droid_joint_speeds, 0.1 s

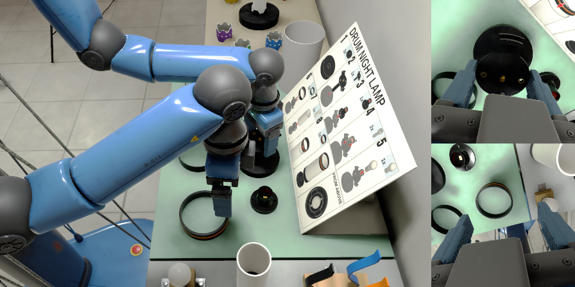R joints -31 16 96 0 -111 31, 460 11 1015, 0 0 -100, 0 -100 0, 94. L joints 1 13 76 0 -89 36, 514 226 887, 1 0 -100, 61 -79 0, 71. Torso joints 832. Base. Camera 509 -318 1554, -12 61 -78, 99 13 -5

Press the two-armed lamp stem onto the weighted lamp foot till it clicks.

[0.00, 0.01, -0.01, 0.00, 0.00, 0.00, 0.00, -0.01, -0.01, -0.05, 0.00, 0.06, 0.01, 0.35, -0.001, 0.000, 0.000, 0.00]
